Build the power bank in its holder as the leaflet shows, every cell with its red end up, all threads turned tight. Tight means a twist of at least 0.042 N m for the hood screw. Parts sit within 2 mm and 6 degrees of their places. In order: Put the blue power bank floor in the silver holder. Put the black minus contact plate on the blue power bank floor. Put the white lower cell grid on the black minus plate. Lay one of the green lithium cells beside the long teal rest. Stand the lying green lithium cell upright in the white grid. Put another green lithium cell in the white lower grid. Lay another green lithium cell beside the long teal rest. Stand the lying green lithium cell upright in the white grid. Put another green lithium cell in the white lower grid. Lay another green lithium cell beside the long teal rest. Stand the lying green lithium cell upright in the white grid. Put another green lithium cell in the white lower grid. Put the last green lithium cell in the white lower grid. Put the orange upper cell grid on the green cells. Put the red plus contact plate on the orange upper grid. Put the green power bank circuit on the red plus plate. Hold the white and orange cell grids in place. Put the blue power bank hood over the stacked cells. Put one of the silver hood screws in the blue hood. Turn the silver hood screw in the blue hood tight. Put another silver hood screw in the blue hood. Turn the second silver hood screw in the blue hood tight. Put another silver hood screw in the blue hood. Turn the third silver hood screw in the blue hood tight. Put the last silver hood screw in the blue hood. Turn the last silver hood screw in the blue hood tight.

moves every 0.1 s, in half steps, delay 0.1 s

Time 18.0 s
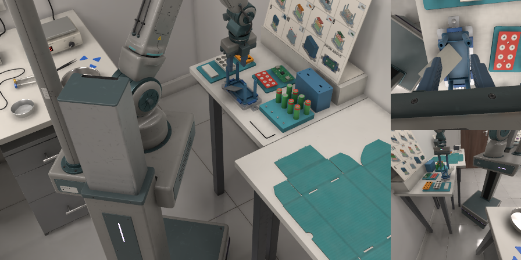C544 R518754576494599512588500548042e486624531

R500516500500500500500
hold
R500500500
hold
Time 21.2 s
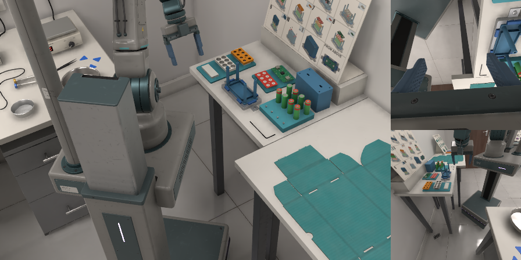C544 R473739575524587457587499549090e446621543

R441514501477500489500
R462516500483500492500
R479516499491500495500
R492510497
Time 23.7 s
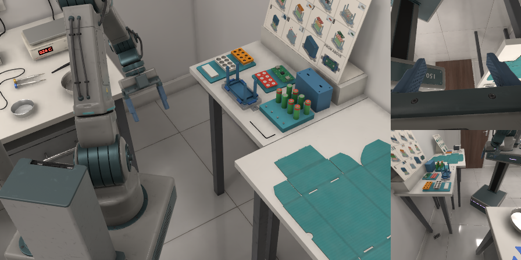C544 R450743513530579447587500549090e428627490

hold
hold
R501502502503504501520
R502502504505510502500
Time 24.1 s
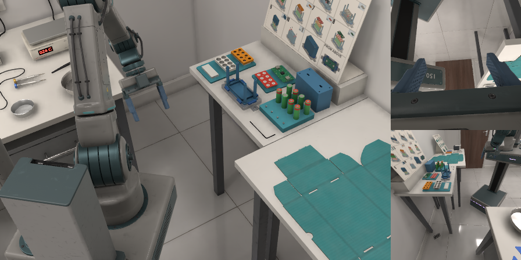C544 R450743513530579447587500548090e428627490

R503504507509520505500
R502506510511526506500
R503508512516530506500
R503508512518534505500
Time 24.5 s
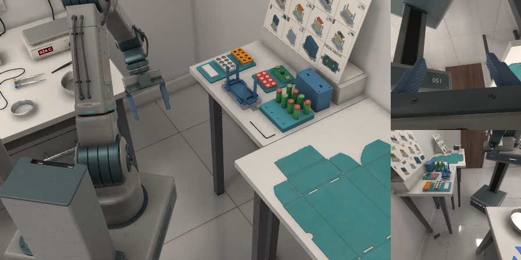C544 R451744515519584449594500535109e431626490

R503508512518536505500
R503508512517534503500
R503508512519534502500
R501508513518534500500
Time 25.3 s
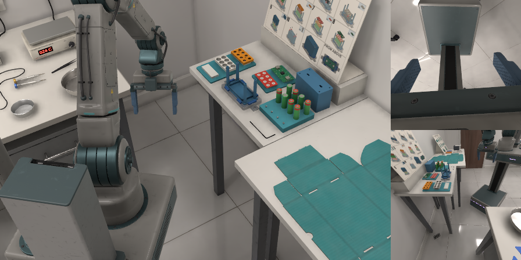C544 R452747521496595469599500485110e437623485

R503508512518534496500
R501508513517534494500
R503508512516534492500
R503508512516534492500
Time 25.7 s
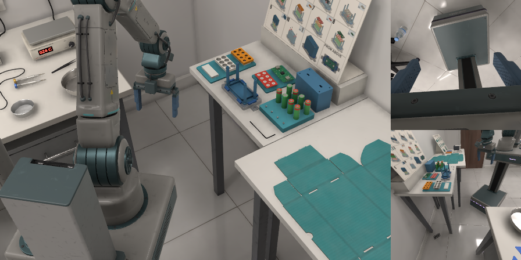C544 R453749523493598483592500461110e437621482

R504508514516534492500
R503508512515532491500
R501506513514528491500
R500504509510522493500
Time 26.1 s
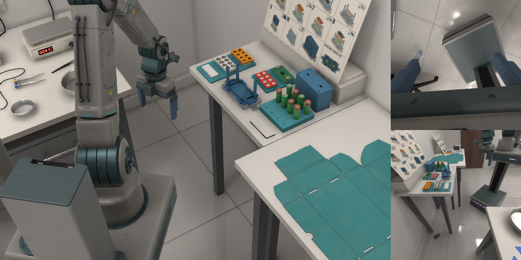C544 R453751526496600495580500440110e435620481

R501502506506516495500
R502502504505512496500
hold
hold
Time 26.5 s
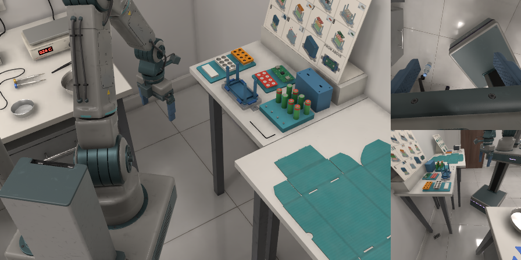C544 R453752527500600500572500431110e434620481

hold
R500500500500500500460
R500500500500500500460
R500500500500500500460
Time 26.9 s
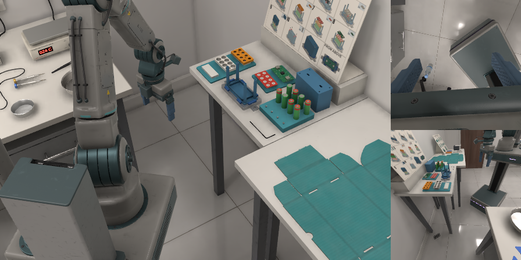C544 R454752527500600500572501431073e434620481

R500500500500500500486
hold
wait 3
R500502500
R500506500
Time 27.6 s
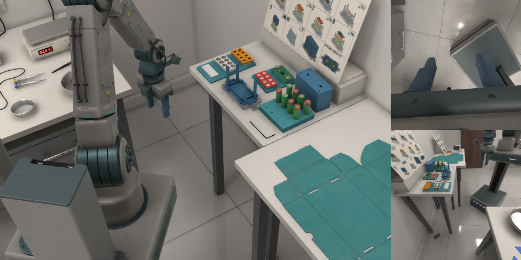C544 R454752527500600500572501431059e434620481

R500512500e496514500
R500520500e495522498
R500526500e498528496
R500530500e501532497
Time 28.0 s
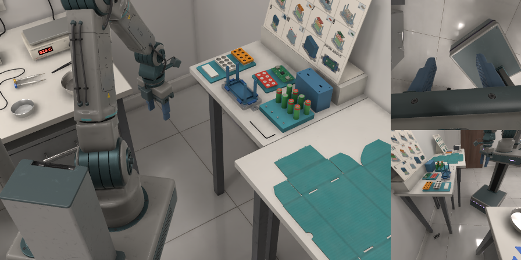C544 R453756527500600500572500431059e433624481

R500538500e500540500
R500544500e499544503
R500550500e501546506
R500552500e502548508
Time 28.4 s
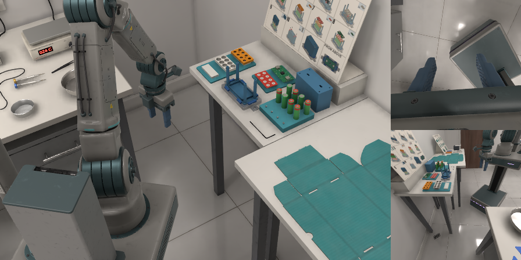C544 R453765527500600500572501431059e433633482

R500550500e503546505
R500544500e501544502
R500540500e499542498
R500540500e499542498
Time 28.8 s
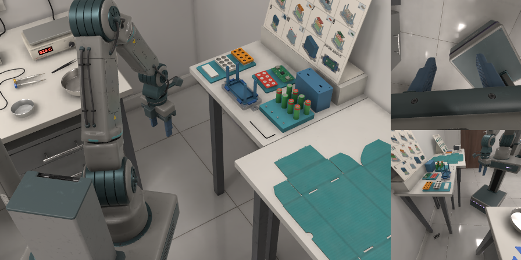C544 R453775527500600500572501431059e434642482

R500542500e500542500
R500544500e501542502
R500542500e500542500
R500542500e500542500
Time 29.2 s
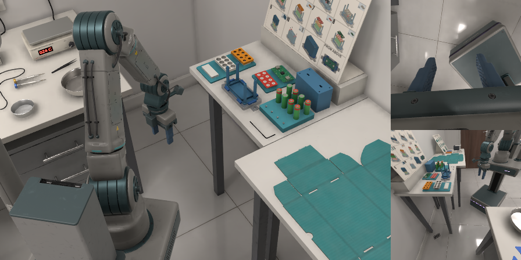C544 R453784527500600500572500431059e434651482

R500540500e500542500
R500540500e500540500
R500540500e500540500
R500540500e500540500
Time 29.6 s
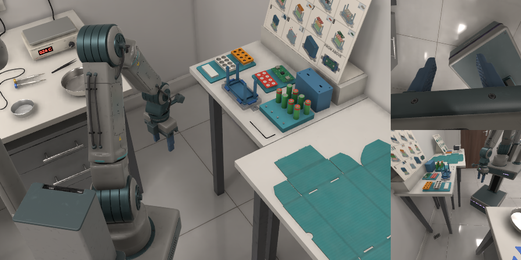C544 R453792527500600500572501431059e434660482

R502540499e500540500
R502540499e500540500
R499538498e501540497
R500540500e500542500
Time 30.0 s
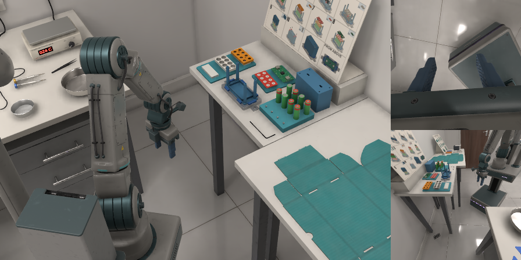C544 R454801527500600500572500431059e434668482

R500542500e500542500
R500542500e500542500
R500540500e499542498
R500540500e499542498
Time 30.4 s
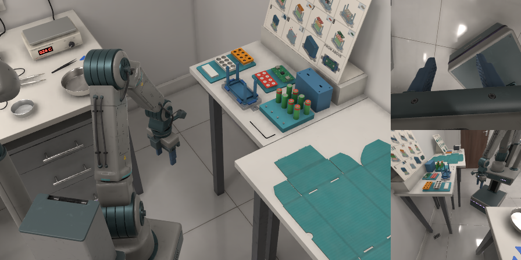C544 R454810527500600500572501431059e434677482

R500544500e500544500
R500542500e500544500
R500544500e500544500
R500544500e500544500
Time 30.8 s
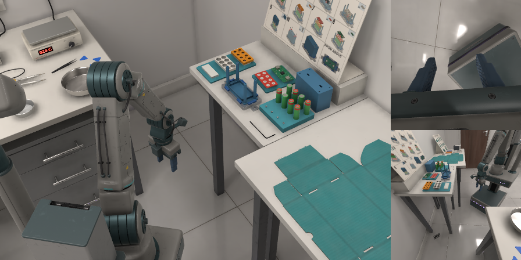C544 R454819527500600500572501431059e434686482

R500544500e501544502
R500540500e500542500
R500540500e500542500
R500540500e499542498
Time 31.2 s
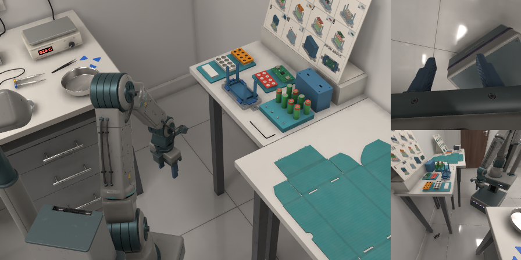C544 R454828527500600500572501431059e434695482

R500542500e500544500
R500544500e500544500
R500546500e501544502
R500542500e500542500
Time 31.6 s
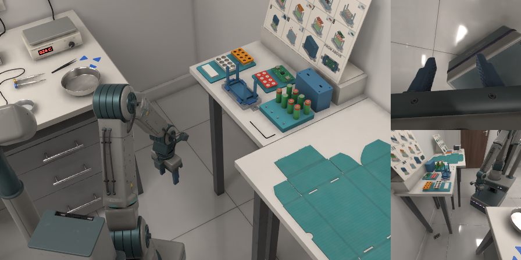C544 R453837527500600500572501431059e434705482

R500540500e500542500
R500540500e500542500
R500542500e500542500
R500538500e500540496
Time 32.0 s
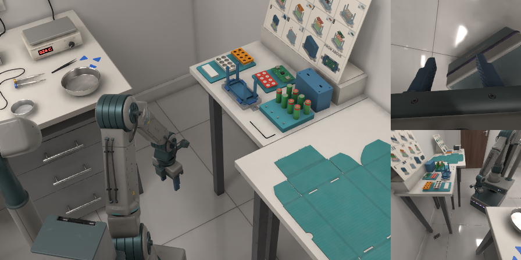C544 R453846527500600500572501431059e434713482

R500532500e498538490
R500524500e498530492
R500516500e498520496
R500510500e500510500
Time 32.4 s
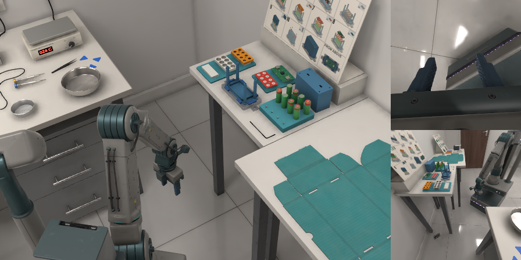C544 R453851527500600500572501431059e433720481

hold
hold
hold
R502506499
R500516500e501516502
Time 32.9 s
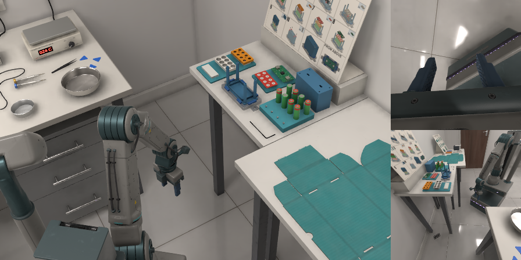C544 R454852527500600500572501431059e433720481

R500530500e500530500
R500542500e501542502
R500552500e502548508
R500554500e502548508
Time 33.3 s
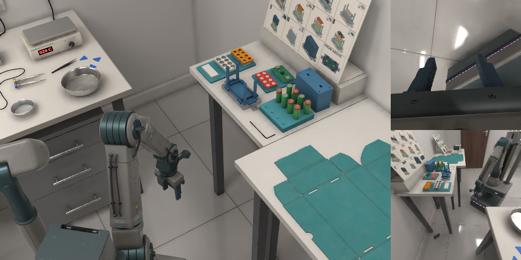C544 R454860527500600500572501431059e434728482

R500546500e501544502
R500540500e499542498
R500540500e499542498
R500544500e500544500
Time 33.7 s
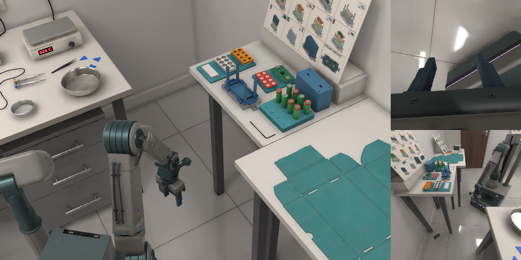C544 R454870527500600500572501431059e434737482

R500544500e500544500
R500544500e500544500
R500542500e500542500
R500538500e499540498
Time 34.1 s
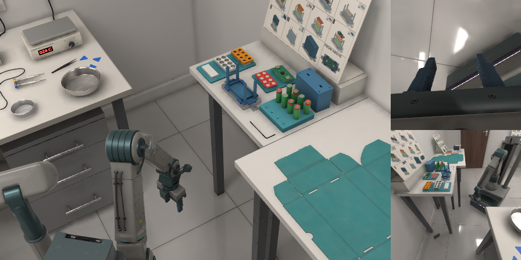C544 R454879527500600500572501431059e434747482

R500528500e498536490
R500514500e498522490
R500504500e500508496
hold
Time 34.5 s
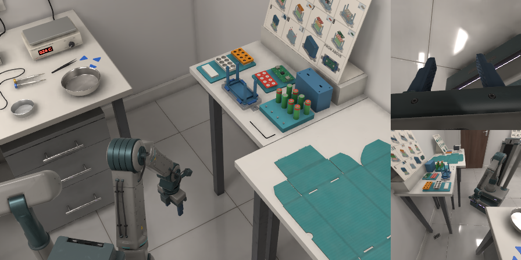C544 R453882527500600500572501431059e433751480

hold
hold
hold
R502502499499498498500
R505506502497496499500
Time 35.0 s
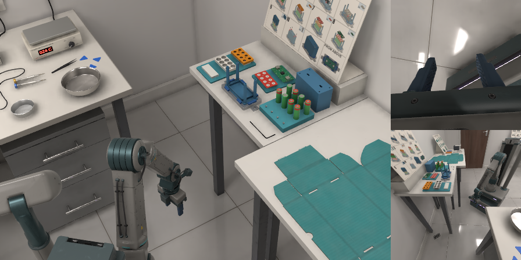C544 R454883527500600500572500431059e433751481

R511514506493494499500
R520522506490492498500e514520531
R527530510487490495500e523528540
R536538510484488494500e529536548
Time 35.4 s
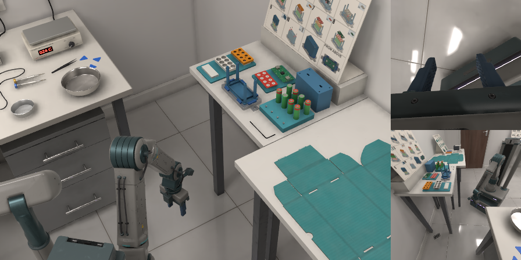C544 R457887528502600493576494435059e436755487

R543548513482484495500e533546557
R550556512480482496500e541554560
R556566511478482495500e551564562
R563572508477482493500e561574560
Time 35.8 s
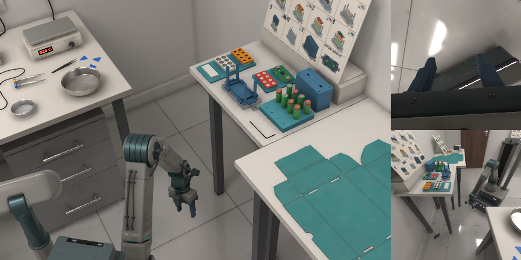C544 R467899531507598480583483447059e444767499

R570578507478482495500e567582555
R573584506478482495500e576590549
R577588504480482496500e581598542
R580592500482484495500e584600529
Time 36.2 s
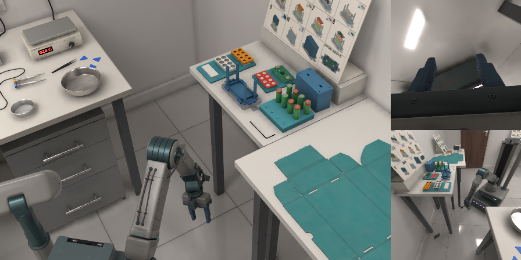C544 R483916533514593465588472462059e460785510

R581594498485488496500e586606519
R579594494487490495500e585606507
R577590490490492493500e580602496
R574586488493494494500e574598488
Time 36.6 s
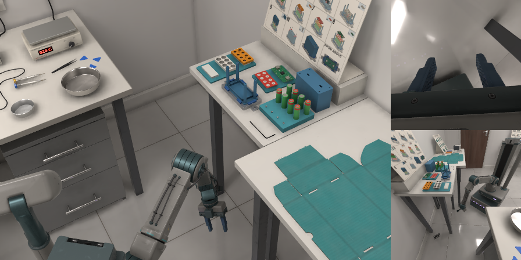C544 R499936532521588457590465472059e478808512

R568580486495496494500e568592479
R563574484497498493500e561586474
R557566480498500492500e552580474
R551556481499500494500e537564476
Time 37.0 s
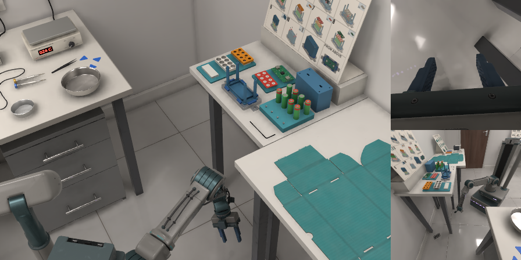C544 R513951528525585454588460474059e491827508

R542546481499502494500e531554477
R533534485
R524524489500502496500e517528483
R511514495e509518491
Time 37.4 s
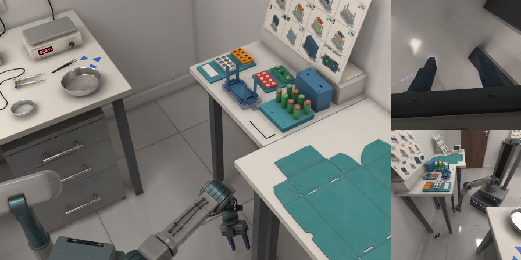C544 R521959525527584454586457473059e496836504

R503506496
hold
hold
hold
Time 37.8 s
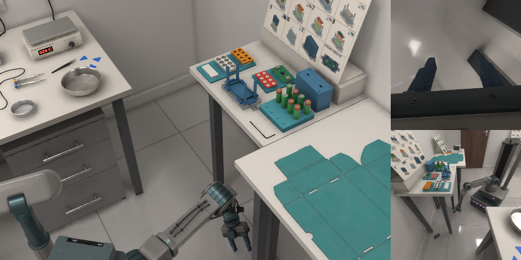C544 R521960524528584454586457473059e497837503

hold
B505500499
B515500497
B526500495
B536500494
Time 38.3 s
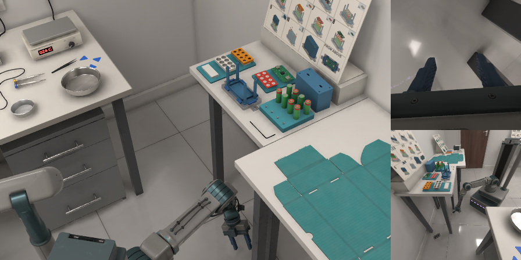C544 R523960529527584454586457472059e498837508

B545500492
B553500490
B560499489
B565499488
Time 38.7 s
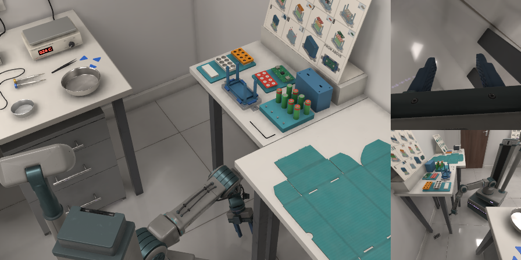C544 R530960548526584453585457470059e505837527

B568499489
B569499490
B570499489
B568499489
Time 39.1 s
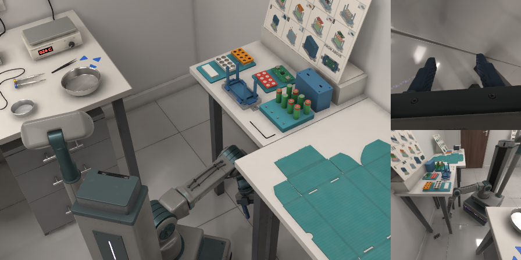C544 R541960572524584452584457467059e515837553

B565499489
B559499490
B553499492
B544500494
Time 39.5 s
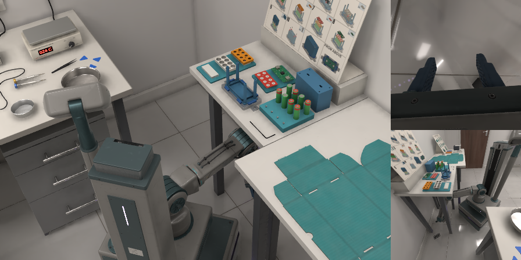C544 R551960594523584451583457465059e525837575

B535500495
B525500496
B515500497
hold
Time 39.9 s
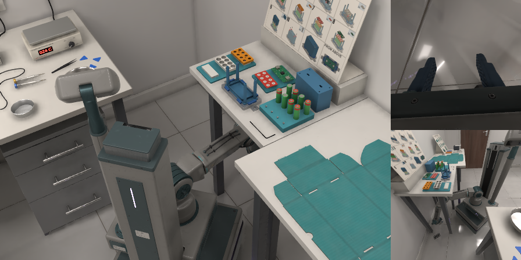C544 R556960604522584451583457464059e529837585

hold
hold
hold
hold
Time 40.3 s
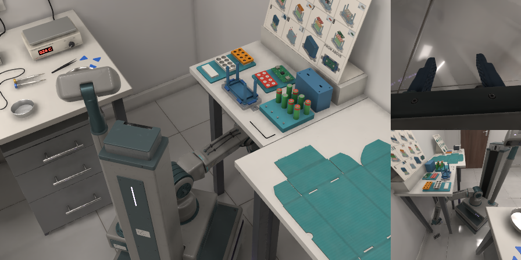C544 R556960604522584451583457464059e529837585

R496502506503500501500
R483512525507498506500e503512496
R466522555516496510500e504520494
R450530583524494513500e506530489
R442526607532494516500e506534489
